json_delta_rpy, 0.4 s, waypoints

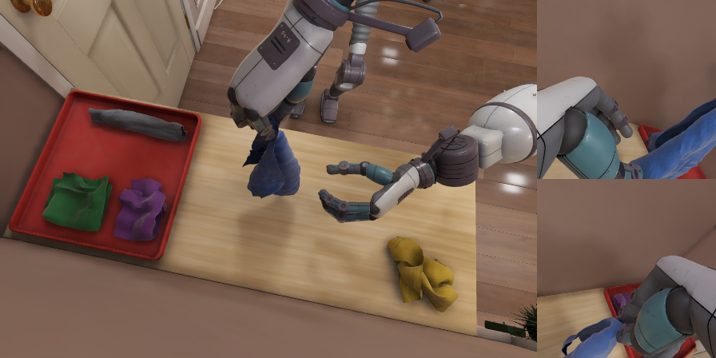R 770 -194 360, 1 0 -100, 66 -75 1, 0, tips 22 51 153, 31 65 156, 6 58 153. L 786 -51 167, -18 -94 -29, -98 19 1, 39, tips 21 -29 153, 29 -87 154, 6 -88 154. Base. Camera 980 -177 765, -29 -1 -96, -14 99 3

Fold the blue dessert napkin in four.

{"right": {"position": {"x": -3.5, "y": 2.8, "z": 2.0}, "rotation": {"roll": 0.2, "pitch": 0.4, "yaw": -10.7}, "thumb": {"thumb_x": 4.4, "thumb_y": 34.9, "thumb_z": -16.6}, "index": {"index_x": -2.9, "index_y": -27.5, "index_z": -13.2}, "middle": {"middle_x": 0.7, "middle_y": -8.2, "middle_z": -4.8}}, "left": {"position": {"x": 4.1, "y": -9.6, "z": -0.5}, "rotation": {"roll": -1.8, "pitch": 0.4, "yaw": -0.1}, "grip": 0.33, "thumb": {"thumb_x": -0.1, "thumb_y": 0.4, "thumb_z": -0.3}, "index": {"index_x": 0.0, "index_y": 0.1, "index_z": 0.0}, "middle": {"middle_x": 0.0, "middle_y": -0.1, "middle_z": -0.1}}, "base": {"forward": -0.1, "left": 0.0, "turn_left": 0.0}}
